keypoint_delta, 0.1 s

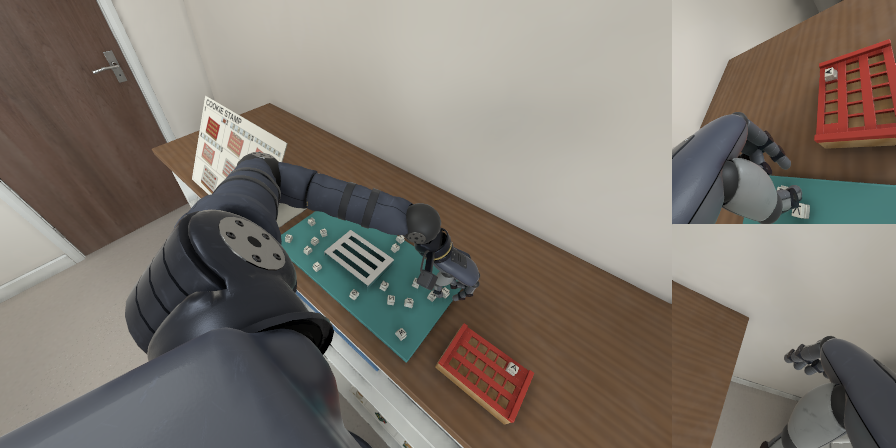R 475 181 -23, 0 100 0, 86 0 52, 96, tips 15 -12 123, 21 106 124, 4 106 125, -13 107 122, -28 104 102. L 251 566 309, 0 100 0, -98 0 21, 10, tips 15 -30 124, 15 -65 126, 7 -44 74, -10 -40 66, -21 -39 59. Base. Head 59 47. Camera 652, 0 73 68, 100 0 0

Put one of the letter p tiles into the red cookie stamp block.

R500500500500500500500500500 L472500538495499491505499510t500500500i500500500m500500499r500500499l500500500 B500500500 E500500
